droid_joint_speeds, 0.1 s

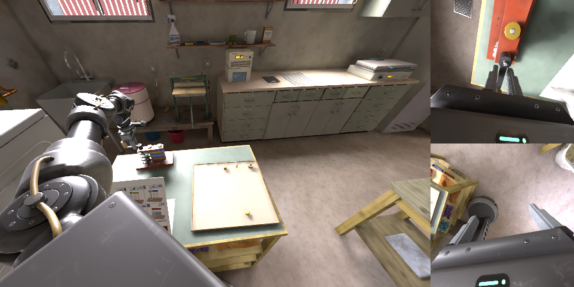R joints -26 135 18 109 -61 32 135, 450 -468 1203, 0 0 -100, 0 -100 0, 110. L joints 89 68 -128 34 -65 31 -159, 375 797 959, 0 0 -100, -69 -73 0, 19. Torso joints 839. Base. Head 35 41. Camera 119 48 1543, 61 43 -66, 57 -82 0

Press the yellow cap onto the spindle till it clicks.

[0.01, -0.01, -0.01, 0.00, 0.00, 0.00, -0.01, 0.00, 0.42, 0.09, -0.02, 0.15, -0.33, -0.24, -0.13, 0.82, -0.001, 0.000, 0.000, 0.00, 0.00, 0.00]
